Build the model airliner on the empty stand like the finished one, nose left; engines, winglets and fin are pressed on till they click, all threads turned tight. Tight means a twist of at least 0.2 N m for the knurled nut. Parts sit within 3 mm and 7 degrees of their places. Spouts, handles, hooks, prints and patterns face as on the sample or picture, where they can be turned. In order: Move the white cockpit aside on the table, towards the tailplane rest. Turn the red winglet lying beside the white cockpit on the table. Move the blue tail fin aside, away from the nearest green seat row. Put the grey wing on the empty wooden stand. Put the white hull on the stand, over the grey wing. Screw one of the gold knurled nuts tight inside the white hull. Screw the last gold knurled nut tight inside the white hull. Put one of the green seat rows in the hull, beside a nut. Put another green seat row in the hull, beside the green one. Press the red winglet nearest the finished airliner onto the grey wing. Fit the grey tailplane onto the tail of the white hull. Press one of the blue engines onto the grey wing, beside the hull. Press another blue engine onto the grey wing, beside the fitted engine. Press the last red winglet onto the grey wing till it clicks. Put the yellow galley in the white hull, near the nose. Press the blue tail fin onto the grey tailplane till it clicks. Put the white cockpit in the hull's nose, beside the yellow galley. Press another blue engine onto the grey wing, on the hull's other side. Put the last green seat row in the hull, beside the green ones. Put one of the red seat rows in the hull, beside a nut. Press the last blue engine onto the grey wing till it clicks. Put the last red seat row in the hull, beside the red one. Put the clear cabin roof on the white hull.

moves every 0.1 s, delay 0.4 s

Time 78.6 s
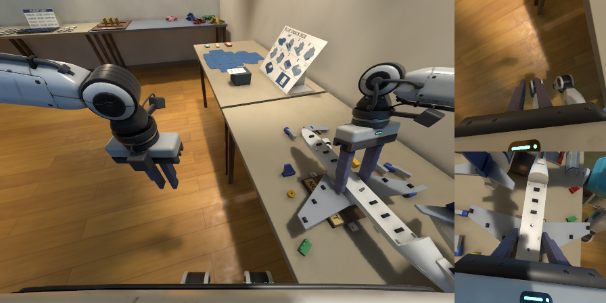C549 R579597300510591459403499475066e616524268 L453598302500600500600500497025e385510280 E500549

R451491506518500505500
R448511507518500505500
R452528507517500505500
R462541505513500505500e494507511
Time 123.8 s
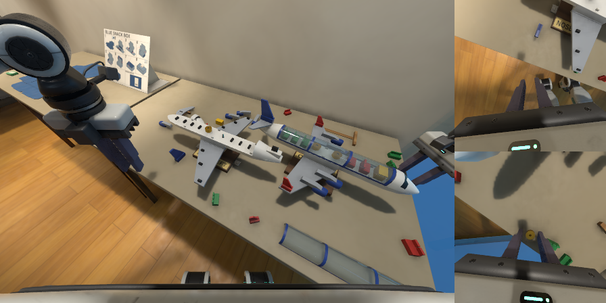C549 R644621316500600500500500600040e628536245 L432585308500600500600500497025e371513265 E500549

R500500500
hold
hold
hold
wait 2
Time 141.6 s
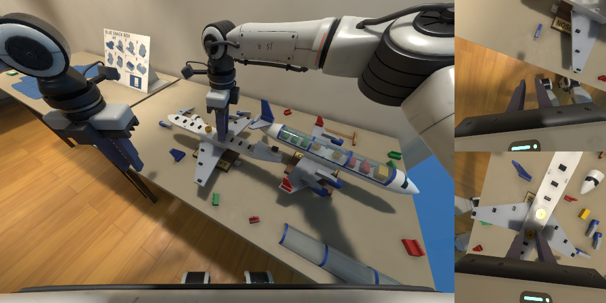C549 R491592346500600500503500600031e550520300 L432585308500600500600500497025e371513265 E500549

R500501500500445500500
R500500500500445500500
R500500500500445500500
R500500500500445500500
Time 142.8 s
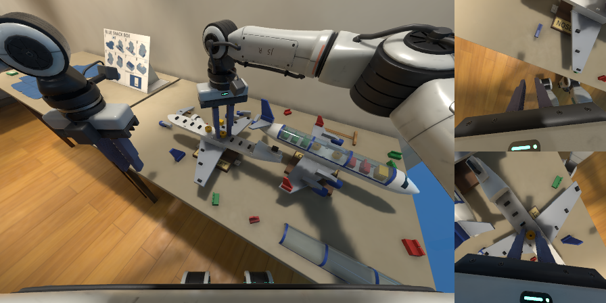C549 R491592346500600500404500473022e551525301 L432585308500600500600500497025e371513265 E500549

R501500500500550499500
R501500500500555499500e498493498
R501500500500556500500
R501500500500556500500
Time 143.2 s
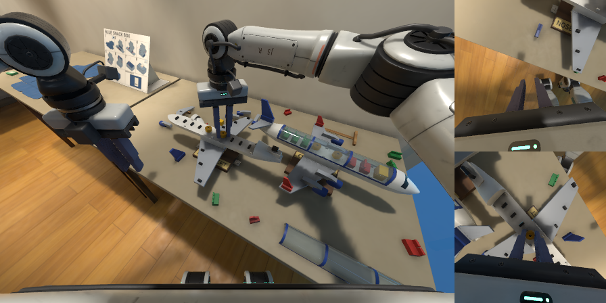C549 R491592346500600500400500498022e551524301 L432585308500600500600500497025e371513265 E500549

R501500500500556500500
R501500500500555500500
R501500500499555500500
R501500500499556500500e498493498
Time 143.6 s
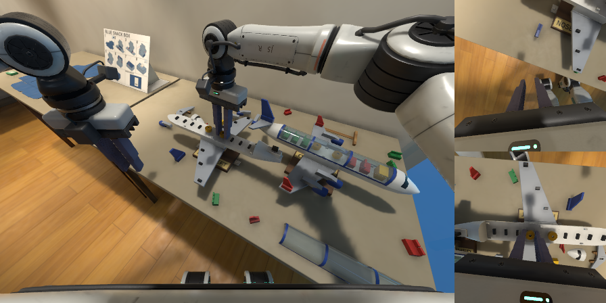C549 R491592346500600500432500573022e551522301 L432585308500600500600500497025e371513265 E500549

R501500500500556500500
R501500500500555500500
R501500500499555500500
R501500500499556500500
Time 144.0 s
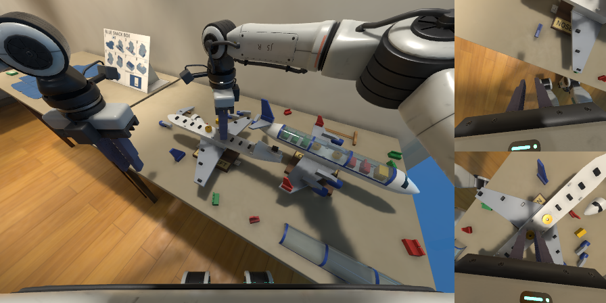C549 R491592346500600500510500600022e550520300 L432585308500600500600500497025e371513265 E500549

R501500500500556500500
R501500500500555500500e497491497
R501500500500555500500
R501500500500556500500
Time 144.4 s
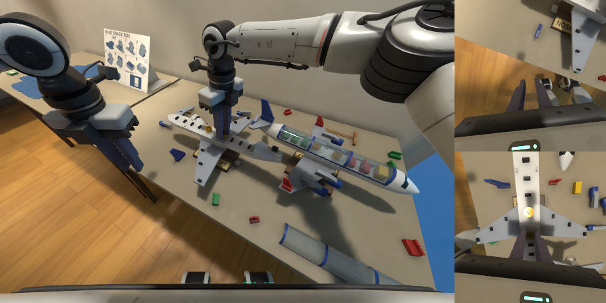C549 R491592346500600500581500559022e549518300 L432585308500600500600500497025e371513265 E500549

R501500500500556500500
R501500500500555500500
R501500500500555500500
R501500500500555500500
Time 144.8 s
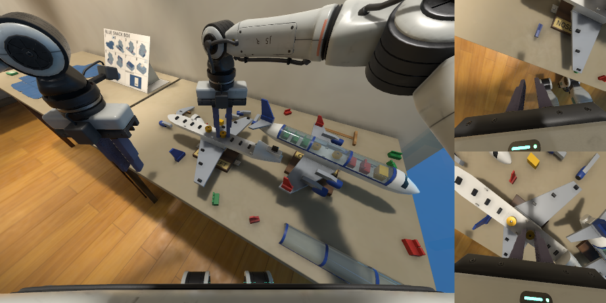C549 R491592346500600500598500478022e548514298 L432585308500600500600500497025e371513265 E500549

R501500500500555500500
R501500500500556500500e494491496
R501500500500556500500
R501501500500555500500
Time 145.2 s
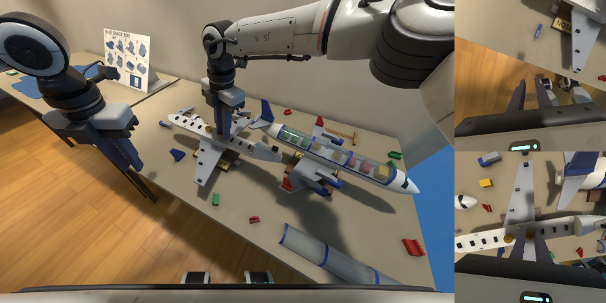C549 R491592346500600500549500413022e546512297 L432585308500600500600500497025e371513265 E500549

R501500500500542500500
R501500500500520500500
hold
R501500500500501500500
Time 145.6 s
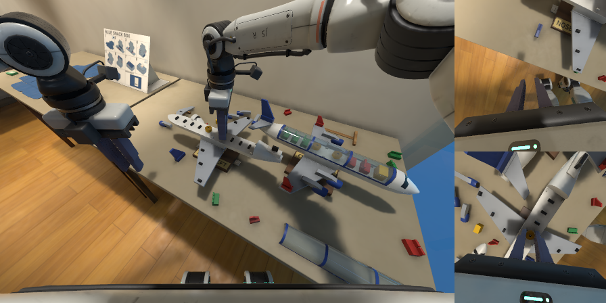C549 R491592346500600500467500406022e544508296 L432585308500600500600500497025e371513265 E500549

hold
hold
R501500500500499500510
R501500500500499500509
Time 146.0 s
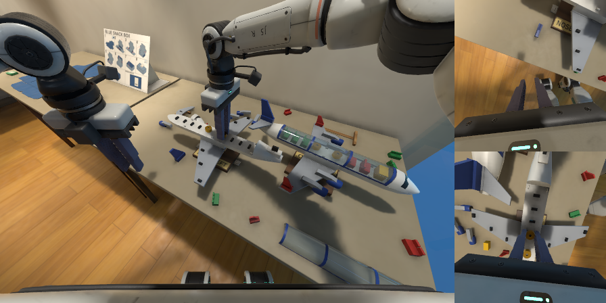C549 R491592346500600500450500413022e543507295 L432585308500600500600500497025e371513265 E500549

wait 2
R500500500
hold
R499500500500487500500
R499500500500465500500
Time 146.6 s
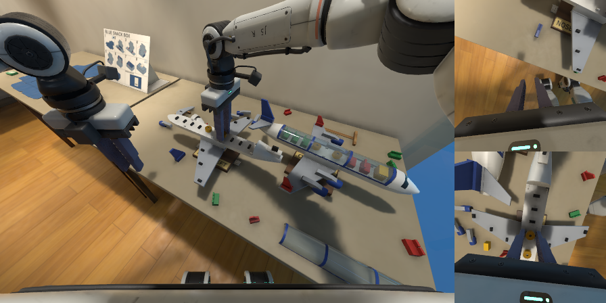C549 R491592346500600500450500413032e543507295 L432585308500600500600500497025e371513265 E500549

R500500500500450500500
R501501500500446500500
R500500500500445500500
R500500500500445500500e504505502
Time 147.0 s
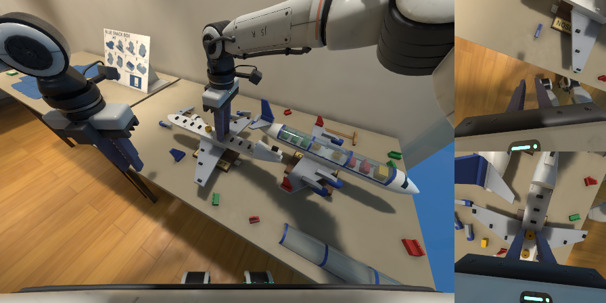C549 R491592346500600500473500404031e544509296 L432585308500600500600500497025e371513265 E500549

R500500500500445500500
R500500500500445500500
R500500500500445500500
R500500500500445500500
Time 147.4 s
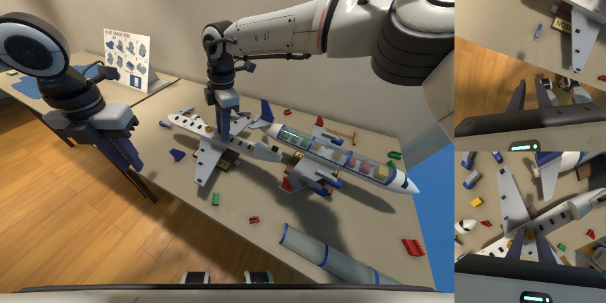C549 R491592346500600500554500416031e546512297 L432585308500600500600500497025e371513265 E500549

R500500500500445500500
R500501500500445500500
R500500500500445500500
R500500500500445500500
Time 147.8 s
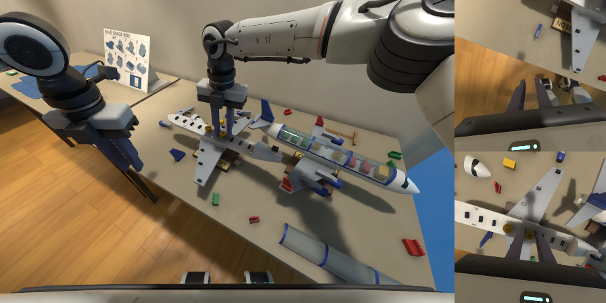C549 R491592346500600500599500484031e548515299 L432585308500600500600500497025e371513265 E500549

R500500500500445500500e501503501
R500500500500445500500
R500500500500445500500
R500501500499445500500
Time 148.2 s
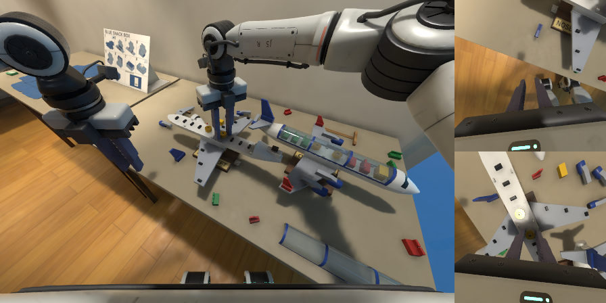C549 R491592346500600500577500564031e549518300 L432585308500600500600500497025e371513265 E500549

R500500500499445500500
R500500500500445500500
R500500500500445500500
R500500500500445500500
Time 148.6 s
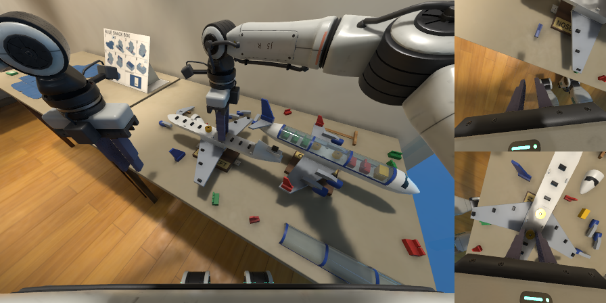C549 R491592346500600500504500600031e550520300 L432585308500600500600500497025e371513265 E500549

R500500500500445500500
R500500500500445500500e501501500
R500500500500445500500
R500500500500444500500
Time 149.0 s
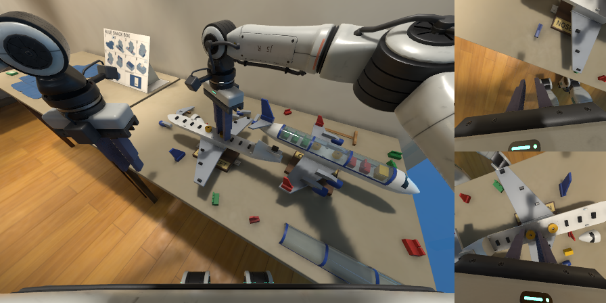C549 R491592346500600500428500569031e551523301 L432585308500600500600500497025e371513265 E500549

R500500500500457500481
R500500500500480500500
hold
hold
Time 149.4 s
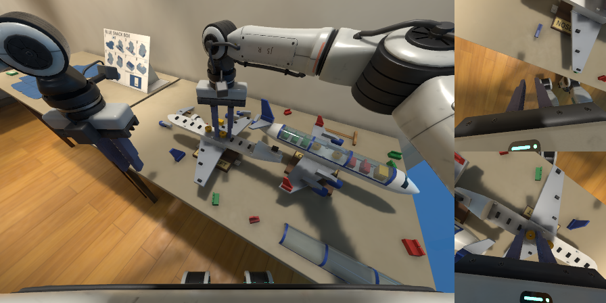C549 R491592346500600500400500491031e551524301 L432585308500600500600500497025e371513265 E500549

hold
hold
R501500500500513500500
R501500500500535500500
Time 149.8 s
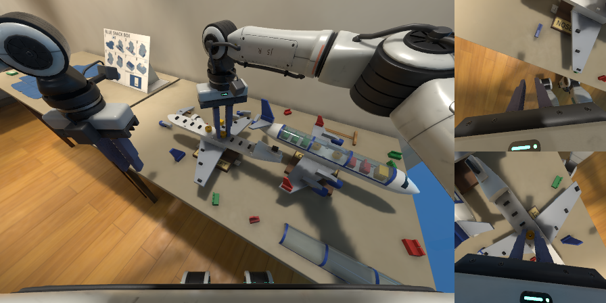C549 R491592346500600500404500474022e551525301 L432585308500600500600500497025e371513265 E500549

R501500500500550500500
R501500500500555500500
R501500500500556500500
R501500500500556500500e498492499
R501500500500556500500
